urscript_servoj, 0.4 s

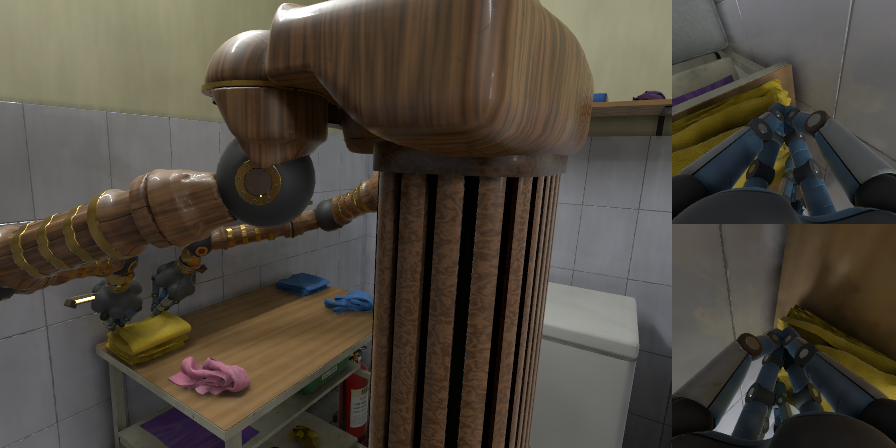R joints 31 70 -98 86 42 -56 -79, 868 -40 92, 56 18 -81, -73 57 -37, 2, tips 0 -12 182, 11 -3 184, -2 10 184, -10 -2 184. L joints 36 72 -102 89 44 -53 -78, 864 96 91, 56 -17 -81, 72 59 37, 2, tips 0 10 182, 12 2 184, -2 -11 184, -10 0 184. Torso joints 382. Base. Camera -287 607 592, 57 -80 -17, -81 -59 3
servoj([0.5325, 1.2188, -1.7041, 1.5087, 0.7405, -0.9821, -1.3709]) # right
rq_move(252) # right
set_thumb([0.000, -0.012, 0.182]) # right
set_index([0.011, -0.003, 0.184]) # right
set_middle([-0.002, 0.010, 0.184]) # right
set_ring([-0.010, -0.002, 0.184]) # right
servoj([0.6305, 1.2649, -1.7717, 1.5575, 0.7726, -0.9268, -1.3634]) # left
rq_move(253) # left
set_thumb([0.000, 0.010, 0.182]) # left
set_index([0.012, 0.002, 0.184]) # left
set_middle([-0.002, -0.011, 0.184]) # left
set_ring([-0.010, 0.000, 0.184]) # left
set_torso([0.382])
set_base([0.000, 0.000, 0.0000])

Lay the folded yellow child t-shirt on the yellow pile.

servoj([0.5167, 1.2131, -1.7012, 1.4721, 0.7393, -0.9621, -1.3832]) # right
rq_move(255) # right
set_thumb([0.000, 0.004, 0.173]) # right
set_index([-0.012, 0.000, 0.172]) # right
set_middle([0.000, -0.012, 0.173]) # right
set_ring([0.012, 0.000, 0.173]) # right
servoj([0.6206, 1.2572, -1.7711, 1.5271, 0.7677, -0.9073, -1.3741]) # left
rq_move(255) # left
set_thumb([0.000, -0.005, 0.173]) # left
set_index([-0.012, 0.000, 0.172]) # left
set_middle([0.000, 0.012, 0.172]) # left
set_ring([0.012, 0.000, 0.172]) # left
set_base([0.000, 0.000, 0.0003])
